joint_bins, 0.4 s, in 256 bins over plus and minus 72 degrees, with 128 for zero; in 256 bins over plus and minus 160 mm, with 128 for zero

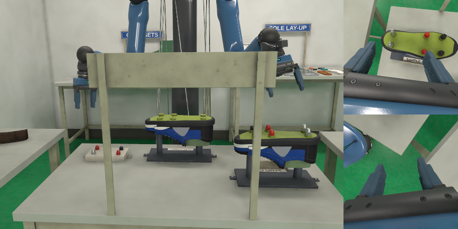R joints 29 3 109 -1 -106 104, 419 -405 968, 8 -6 -99, 73 -68 10, 63. L joints 19 19 100 0 -79 160, 638 408 1086, 61 21 -77, 6 -97 -21, 94. Torso joints 800. Base. Camera 1803 151 1304, -96 -12 -26, -12 99 -2

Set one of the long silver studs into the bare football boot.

110 133 112 127 136 62 81 128 128 129 128 128 128 255 128 128 128 128
